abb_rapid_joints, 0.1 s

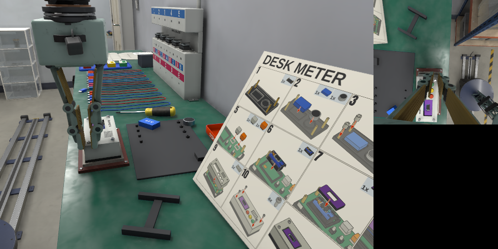R joints -14 40 108 0 32 60, 748 174 79, 0 0 -100, -72 -70 0, 15. Torso joints 146. Base. Camera 1214 -178 346, -48 79 -40, 85 52 1
MoveAbsJ [-13.7,40.0,108.1,-0.3,31.9,59.7], vmax, fine, tool0;
g_MoveTo 14.9;
Set_torso [146.2];
Set_base [0.0,0.0,0.0];

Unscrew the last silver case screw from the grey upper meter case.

MoveAbsJ [-13.6,39.8,108.7,-0.1,31.5,79.9], vmax, fine, tool0;
